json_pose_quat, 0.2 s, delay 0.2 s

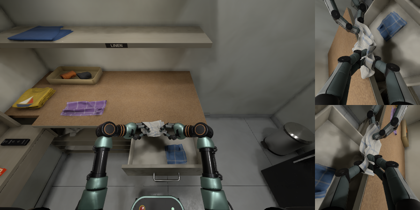R 481 -34 849, 34 74 -58, 60 30 74, 0, tips 0 -8 146, 12 6 147, -12 4 148. L 481 66 849, 34 -70 -63, -61 35 -72, 0, tips 0 8 146, 12 -5 148, -12 -5 147. Base. Head 0 48. Camera 131 0 1465, 67 0 -74, 0 -100 0
{"right": {"position": [0.481, -0.034, 0.849], "rotation": [0.001, -0.373, -0.807, -0.458], "gripper": 0.000, "thumb": [0.000, -0.008, 0.146], "index": [0.012, 0.006, 0.147], "middle": [-0.012, 0.004, 0.148]}, "left": {"position": [0.481, 0.066, 0.849], "rotation": [0.012, -0.375, 0.821, -0.430], "gripper": 0.000, "thumb": [0.000, 0.008, 0.146], "index": [0.012, -0.005, 0.148], "middle": [-0.012, -0.005, 0.147]}, "base": [0.000, 0.000, 0.000], "head": [-0.001, 0.837]}

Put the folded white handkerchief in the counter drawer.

{"right": {"position": [0.478, -0.032, 0.825], "rotation": [0.007, -0.371, -0.809, -0.456], "thumb": [0.000, 0.020, 0.130], "index": [0.012, -0.015, 0.135], "middle": [-0.012, -0.019, 0.135]}, "left": {"position": [0.478, 0.068, 0.825], "rotation": [0.011, -0.371, 0.830, -0.417], "thumb": [0.000, -0.020, 0.129], "index": [0.012, 0.019, 0.135], "middle": [-0.012, 0.015, 0.136]}}
